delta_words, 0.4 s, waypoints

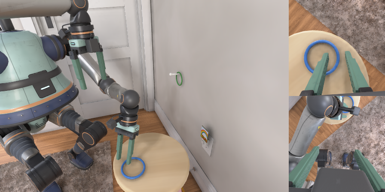R -184 181 484, 0 100 0, -52 0 -86, 80. L -111 467 399, -19 92 -34, -86 1 51, 36. Camera 960, -3 46 89, 100 7 0

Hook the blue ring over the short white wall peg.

R right 0 L left 1 down 16 near 1 tipaway 0 close 36
